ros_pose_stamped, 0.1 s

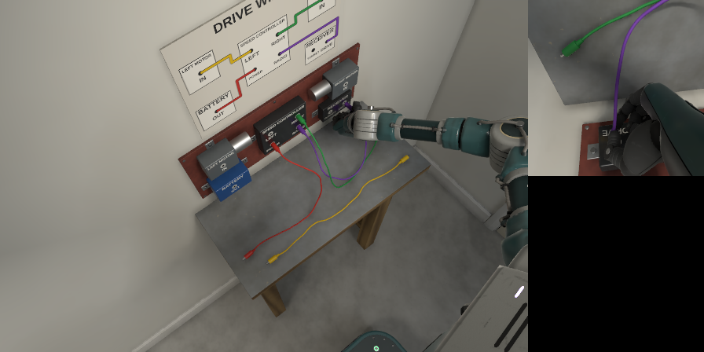R 666 -408 107, 76 -60 -26, 0 41 -91, 0, tips 18 36 107, 19 54 108, 6 43 74, -10 41 66, -22 39 59. Base. Camera 180 146 1112, 42 -19 -89, -60 -79 -12
pose: {position: {x: 0.6663, y: -0.4077, z: 0.1072}, orientation: {x: -0.225, y: 0.762, z: -0.496, w: 0.350}}
gripper: {position: 0.0000}
thumb: {thumb_x: 0.0181, thumb_y: 0.0356, thumb_z: 0.1067}
index: {index_x: 0.0190, index_y: 0.0537, index_z: 0.1085}
middle: {middle_x: 0.0061, middle_y: 0.0435, middle_z: 0.0740}
ring: {ring_x: -0.0099, ring_y: 0.0407, ring_z: 0.0658}
little: {little_x: -0.0216, little_y: 0.0394, little_z: 0.0594}
base: {forward: 0.0000, left: 0.0000, turn_left: 0.000}

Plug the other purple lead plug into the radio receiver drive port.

pose: {position: {x: 0.6732, y: -0.4070, z: 0.1086}, orientation: {x: -0.225, y: 0.762, z: -0.496, w: 0.350}}
gripper: {position: 0.0002}
thumb: {thumb_x: 0.0191, thumb_y: 0.0436, thumb_z: 0.1016}
index: {index_x: 0.0210, index_y: 0.0437, index_z: 0.1025}
middle: {middle_x: 0.0061, middle_y: 0.0435, middle_z: 0.0710}
ring: {ring_x: -0.0099, ring_y: 0.0407, ring_z: 0.0628}
little: {little_x: -0.0206, little_y: 0.0394, little_z: 0.0564}
base: {forward: -0.0001, left: 0.0000, turn_left: -0.001}
